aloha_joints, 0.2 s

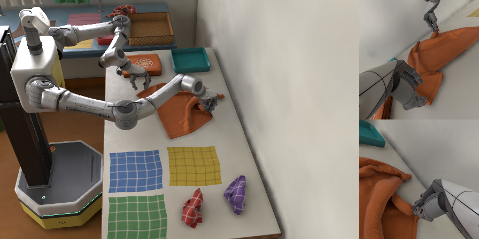R joints 76 40 -62 67 71 -57 19, 859 -167 62, 1 1 -100, 91 42 2, 0, tips 17 44 134, 25 51 135, 6 51 135, -11 51 131. L joints 78 43 -76 137 47 -103 111, 531 37 64, 3 0 -100, -100 -9 -3, 34, tips 14 -25 134, 25 -76 136, 7 -76 135, -11 -76 131. Torso joints 546. Base. Camera 507 -1561 1288, 11 73 -68, 99 -13 2
[1.364, 0.744, -1.331, 2.396, 0.825, -1.799, 1.943, 0.33, 0.014, -0.025, 0.134, 0.025, -0.076, 0.136, 0.007, -0.076, 0.135, -0.011, -0.076, 0.131, 1.332, 0.694, -1.088, 1.169, 1.236, -0.999, 0.328, 0.00, 0.017, 0.044, 0.134, 0.025, 0.051, 0.135, 0.006, 0.051, 0.135, -0.011, 0.051, 0.131, 0.546, 0.000, 0.000, 0.000]

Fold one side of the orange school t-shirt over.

[1.364, 0.744, -1.331, 2.396, 0.825, -1.799, 1.943, 0.33, 0.014, -0.026, 0.134, 0.024, -0.076, 0.136, 0.007, -0.076, 0.135, -0.011, -0.076, 0.131, 1.357, 0.703, -1.071, 1.148, 1.266, -1.027, 0.294, 0.00, 0.024, 0.088, 0.107, 0.017, 0.026, 0.120, 0.005, 0.038, 0.128, -0.011, 0.052, 0.131, 0.546, 0.000, 0.000, 0.000]
